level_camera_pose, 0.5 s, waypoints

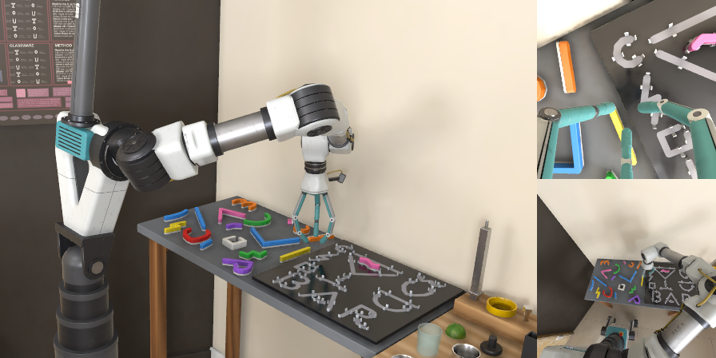R 168 773 1763, 6 100 4, -18 5 -98, 37, tips 0 -25 200, 21 12 200, -22 13 200. Base. Camera 833, 2 32 95, 100 -5 0
R542693691506600504482505402037t500500500i500500500m500500500 B500500500

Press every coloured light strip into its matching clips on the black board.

R514698703500600500535500406036
